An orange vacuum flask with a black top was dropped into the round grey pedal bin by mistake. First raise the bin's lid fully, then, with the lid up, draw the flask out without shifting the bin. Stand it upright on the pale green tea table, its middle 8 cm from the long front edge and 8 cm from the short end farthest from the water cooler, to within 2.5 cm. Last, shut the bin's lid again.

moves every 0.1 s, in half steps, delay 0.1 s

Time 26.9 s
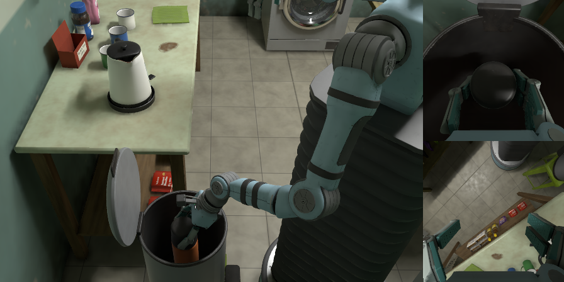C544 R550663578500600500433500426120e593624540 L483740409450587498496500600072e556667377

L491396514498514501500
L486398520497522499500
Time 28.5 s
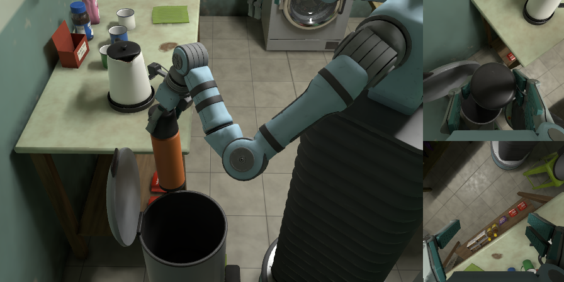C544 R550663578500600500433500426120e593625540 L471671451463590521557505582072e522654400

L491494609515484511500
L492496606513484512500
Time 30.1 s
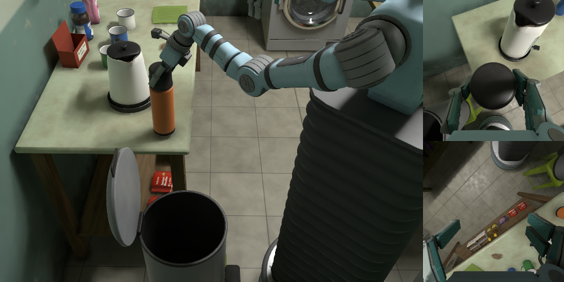C544 R550663578500600500433500426120e593624540 L463683510453586521541500591072e532646457

hold
hold
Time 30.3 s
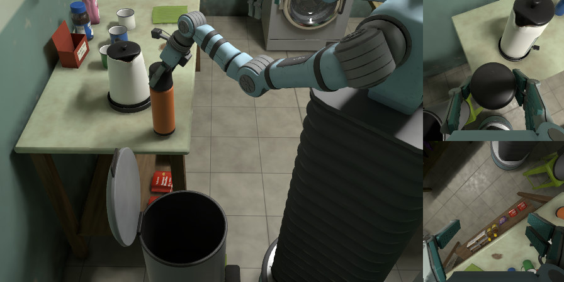C544 R550663578500600500433500426120e593624540 L463683510453586521541500591072e533646457

L502500499
L503506501499500496500
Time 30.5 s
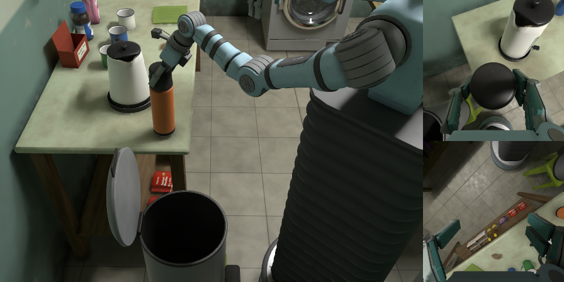C544 R550663578500600500433500426120e593624540 L463683510453586521541500591072e533646457

L503508501
L502508499499500496500
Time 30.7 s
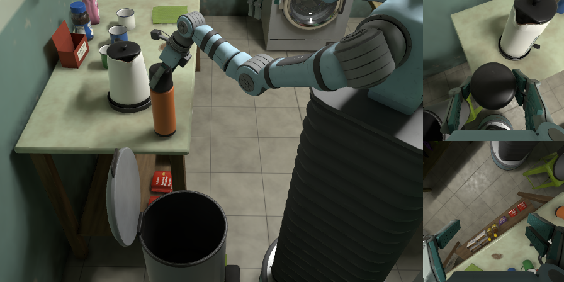C544 R550663578500600500433500426120e593624540 L463685510455587520541500591072e532645458

L501508497
L502506499
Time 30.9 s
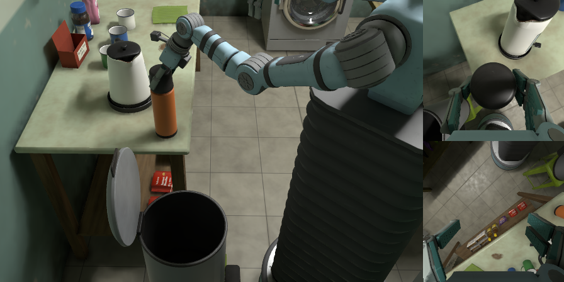C544 R550663578500600500433500426120e593624540 L463686510456588520541500591072e531645458

L502508499
L502496499
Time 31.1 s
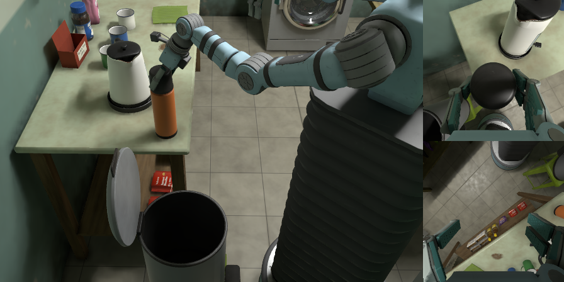C544 R551663578500600500433500426120e593624540 L463686511456587519541500591072e532645458

hold
hold
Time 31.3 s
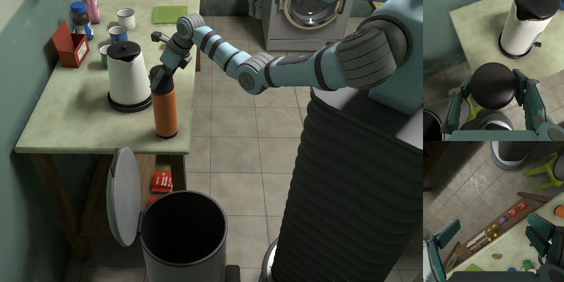C544 R551663578500600500433500426120e593624540 L463686510456588520541500591072e532645458

hold
hold
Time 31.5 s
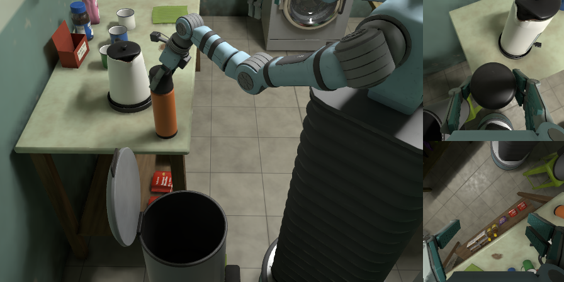C544 R550663578500600500433500426120e593624540 L463686511456588519541500591072e531645458

hold
L502498499500500500532
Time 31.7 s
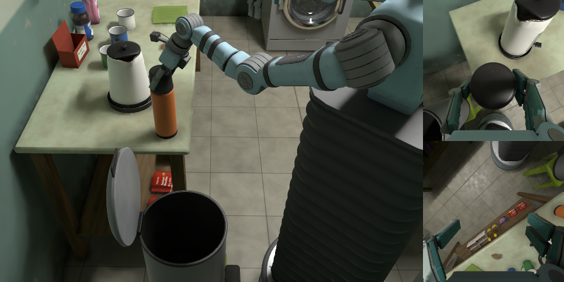C544 R550663578500600500433500426120e593624540 L463686510456588520541500591072e531645458

hold
hold
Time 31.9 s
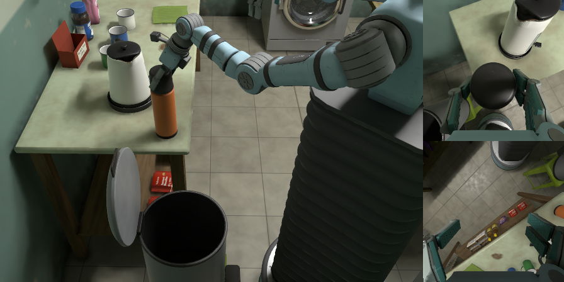C544 R550663578500600500433500426120e593624540 L463686510456588520541500591085e531644458

hold
hold
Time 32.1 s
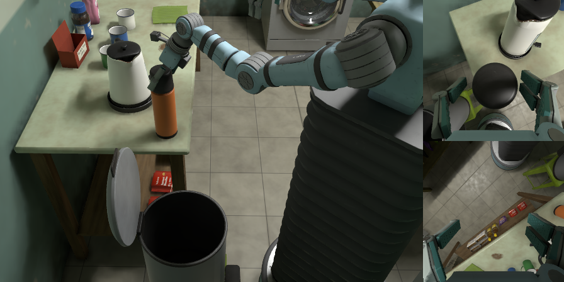C544 R550663578500600500433500426120e593624540 L463686510456588520541500591105e531644458

hold
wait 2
L508486493504496500500
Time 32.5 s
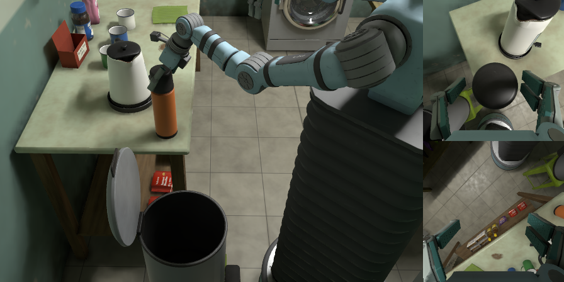C544 R550663578500600500433500426120e593624540 L463686510456588519541500591105e531644458

L518468485509490501500
L529448474514482503500
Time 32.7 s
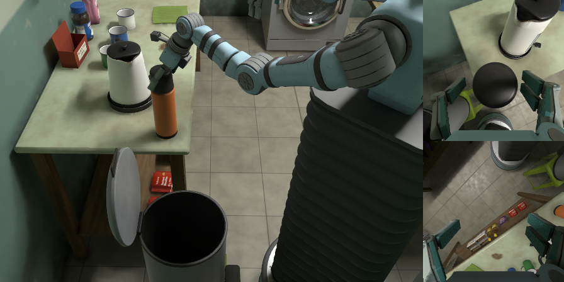C544 R550663578500600500433500426120e593624540 L464684509455587521539498592105e533648456

L534436465519474504497
L528438451519468504500
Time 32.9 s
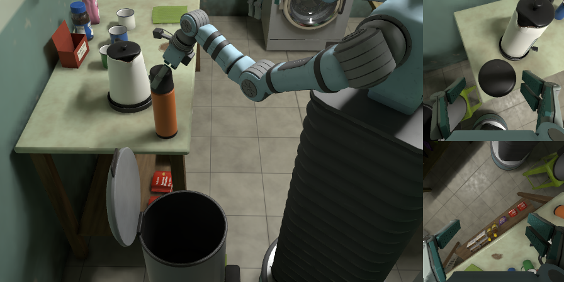C544 R550663578500600500433500426120e593624540 L468677506452585523532493595104e536653454

L516450436515466505494
L498470422511466506500
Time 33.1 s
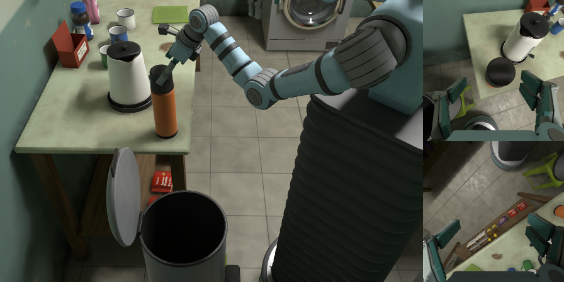C544 R551663578500600500433500426120e593624540 L471671500448582523520486597100e538656452

L483486412507464508494
L476492411505462509500
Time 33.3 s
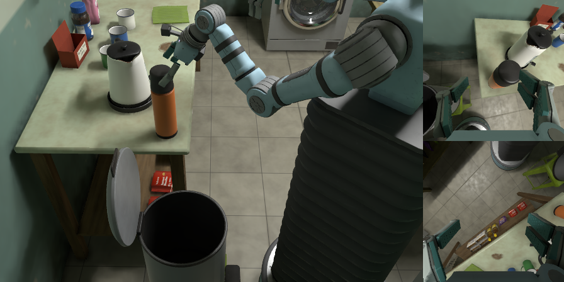C544 R551663578500600500433500426120e593624540 L470668491443580520508482598094e538660447

L476494411505464509494
L478494410505464509500
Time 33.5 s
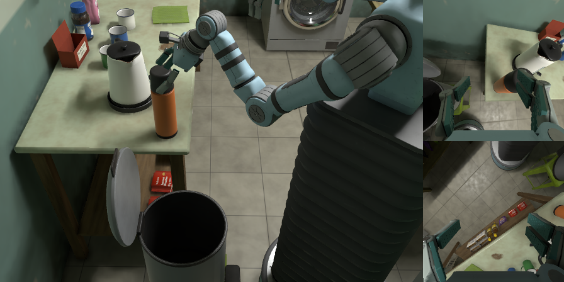C544 R550663578500600500433500426120e593624540 L467667482438577514496479598089e537662441

L480494409505462509494
L481492411506462510500
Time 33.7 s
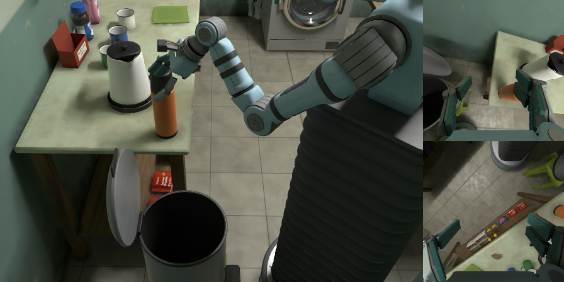C544 R550663578500600500433500426120e593624540 L465667474435575509486476596085e536663438

L478492410506462510495
L477494412505464509500
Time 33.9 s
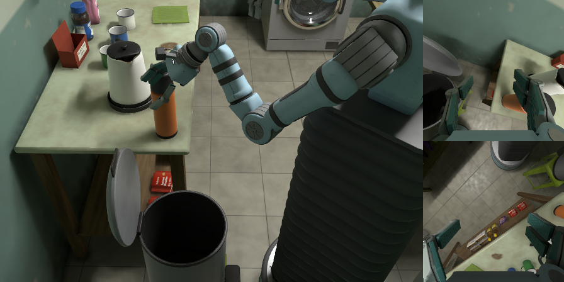C544 R551663578500600500433500426120e593624540 L463666462431572501471472591077e534664428

L479494412505464509494
L481492411506464510500
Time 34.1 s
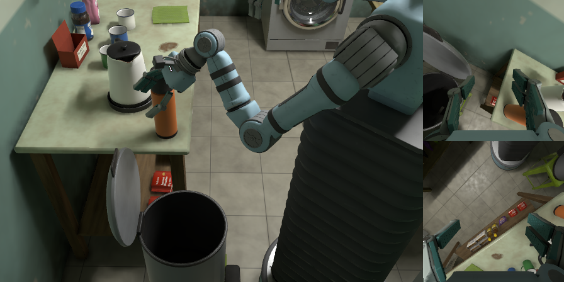C544 R550663578500600500433500426120e593624540 L460665453429570493461468586073e531664421

L480492409506462510494
L480492409506462510500
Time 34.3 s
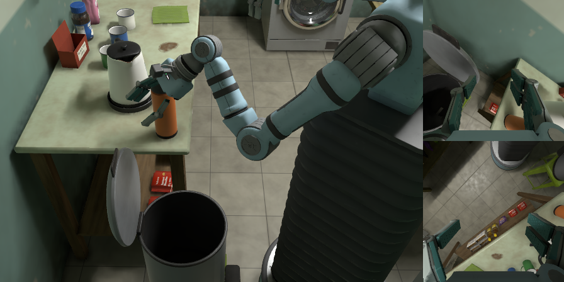C544 R550663578500600500433500426120e593624540 L458664443427567485451464579067e529663414

L480494409506464510494
L480492409506464510500
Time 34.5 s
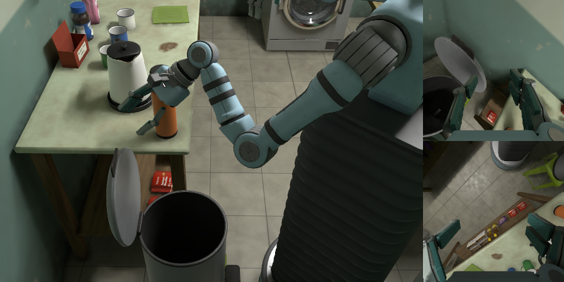C544 R550663578500600500433500426120e593624540 L455663433428565477442459570061e527661406

L481494411505464509497
L481508422505470507500
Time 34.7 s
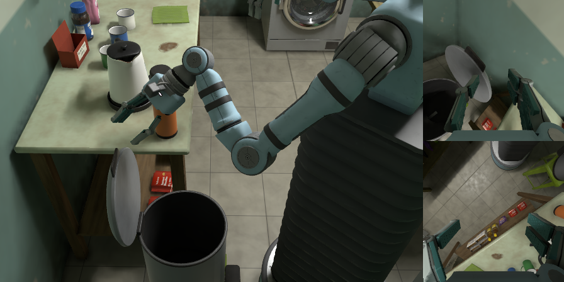C544 R550663578500600500433500426120e593624540 L454663426428564472436456563057e526660403

L483520438505476507500
L486534465
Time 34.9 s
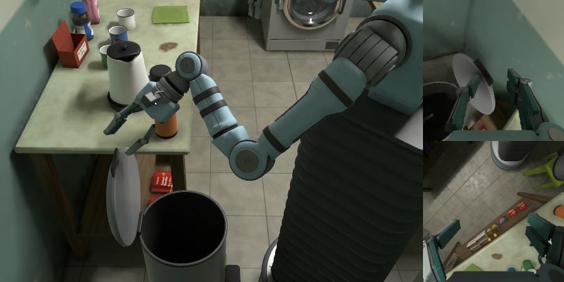C544 R550663578500600500433500426120e593624540 L451664415431562464430453553055e525656395

L491542488501494502500
L496536500
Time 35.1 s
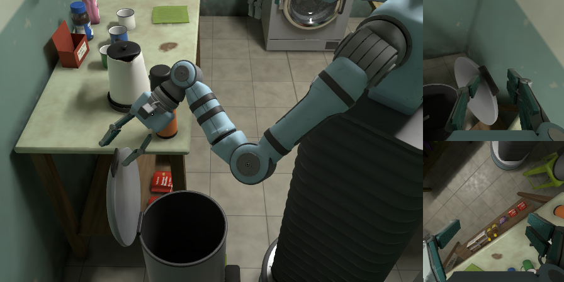C544 R550663578500600500433500426120e593624540 L449669412431562462428451550055e526657394

L496526501
hold
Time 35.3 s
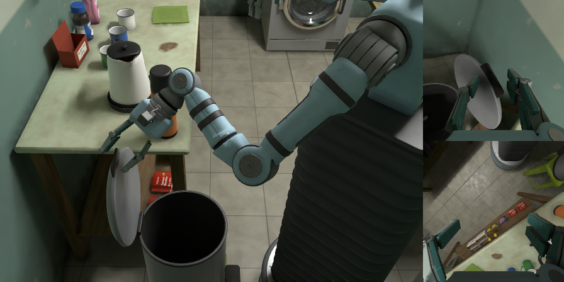C544 R550663578500600500433500426120e593624540 L449672412432562461428451549055e527658395

L502504499
hold
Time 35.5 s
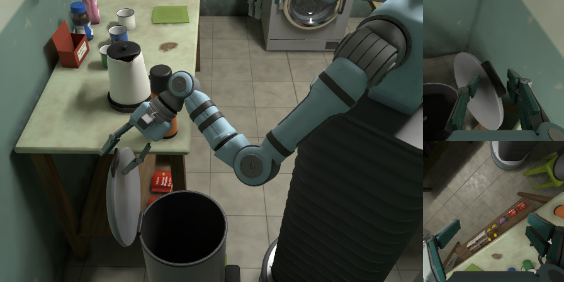C544 R550663578500600500433500426120e593624540 L448673412432562461428451549055e528658395

hold
L515498501
